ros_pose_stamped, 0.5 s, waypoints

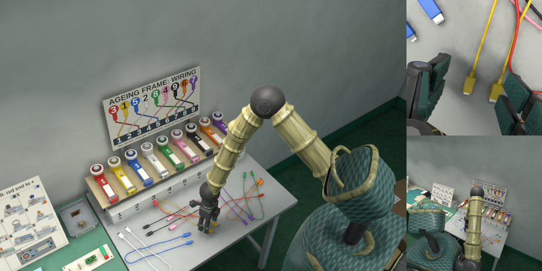R 591 -2 51, 1 0 -100, 25 -97 0, 66. Camera -10 711 1464, 49 -54 -68, -73 -69 2
pose: {position: {x: 0.5911, y: -0.0016, z: 0.0512}, orientation: {x: -0.992, y: -0.125, z: -0.005, w: 0.001}}
gripper: {position: 0.0655}

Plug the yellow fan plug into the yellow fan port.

pose: {position: {x: 0.5891, y: 0.0015, z: 0.0234}, orientation: {x: -0.992, y: -0.126, z: -0.005, w: 0.001}}
gripper: {position: 0.0255}
